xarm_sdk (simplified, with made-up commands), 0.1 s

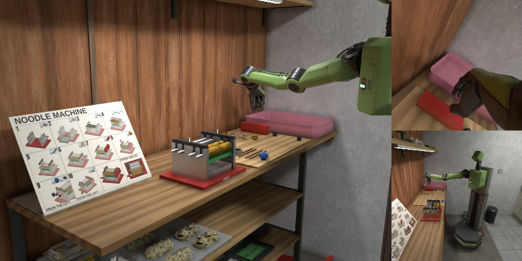R 332 -778 137, -2 -4 -100, -64 -76 5, 23, tips 15 28 125, 24 64 125, 6 67 125, -10 40 66. Base. Camera 725 1212 469, -4 -98 -22, -100 4 0
arm.set_servo_cartesian([332.3, -778.4, 136.6, 177.4, -0.5, -40.1])
arm.set_gripper_position(202)
arm.move_thumb(15.3, 27.7, 124.6)
arm.move_index(23.8, 64.0, 125.1)
arm.move_middle(6.2, 67.1, 125.2)
arm.move_ring(-9.9, 40.1, 66.1)
base.move(0.0, 0.0, 0.0)

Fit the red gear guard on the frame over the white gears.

arm.set_servo_cartesian([332.6, -778.9, 116.2, 177.6, -1.5, -41.1])
arm.set_gripper_position(402)
arm.move_thumb(15.2, 16.7, 124.5)
arm.move_index(23.8, 77.0, 125.7)
arm.move_middle(6.2, 77.7, 125.1)
arm.move_ring(-9.9, 40.0, 66.2)
